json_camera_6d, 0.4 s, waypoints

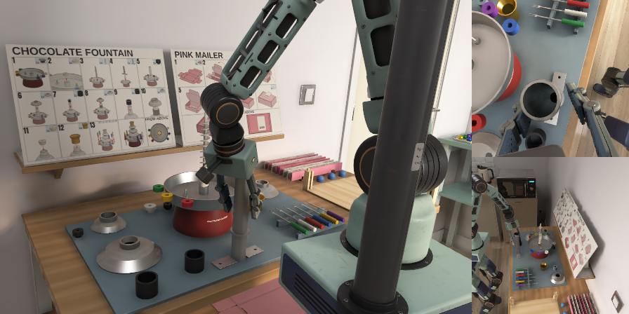R 12 114 899, 14 75 64, 91 16 -38, 58. Base. Camera 1358, 5 -95 -29
{"arm": {"position": [0.012, 0.114, 0.899], "rotation": [0.393, -0.637, 0.663, 0.909, 0.162, -0.383], "gripper": 0.058}, "base": [0.000, 0.000, 0.000]}

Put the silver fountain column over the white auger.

{"arm": {"position": [0.012, 0.115, 0.899], "rotation": [0.393, -0.638, 0.662, 0.909, 0.163, -0.383], "gripper": 0.018}, "base": [0.000, 0.000, 0.000]}
